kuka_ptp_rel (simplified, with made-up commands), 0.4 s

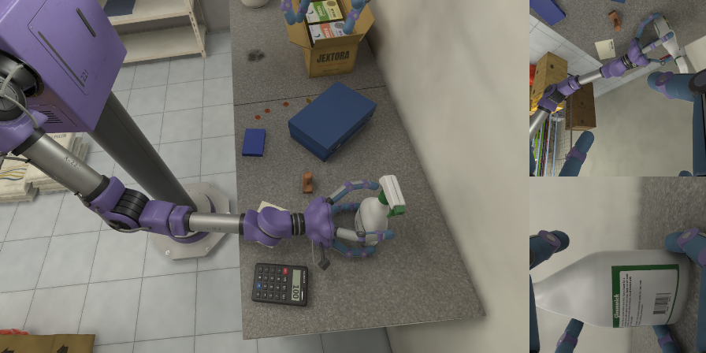R joints 19 14 72 -111 13 -18, 852 -358 79, 99 10 -7, -12 70 -71, 161, tips 0 -92 179, 89 0 179, 0 89 179, -89 0 179. L joints 89 -12 31 157 157 -20, 711 -51 442, -18 -61 -78, 94 13 -32, 108, tips 0 64 179, 146 0 157, 0 -63 179, -146 0 157. Camera 643 -638 803, -9 49 -86, 100 3 -9

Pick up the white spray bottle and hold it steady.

R: PTP_REL {A1 -0.04, A2 0.00, A3 -0.04, A4 0.41, A5 -0.04, A6 -0.40}
R: GRIP(149.9)
R: SET_thumb({thumb_x 0.0, thumb_y 5.2, thumb_z 1.0})
R: SET_index({index_x -9.6, index_y -0.2, index_z 0.9})
R: SET_middle({middle_x -0.1, middle_y -10.1, middle_z 1.0})
R: SET_ring({ring_x 10.0, ring_y 0.0, ring_z 1.0})
L: GRIP(108.4)
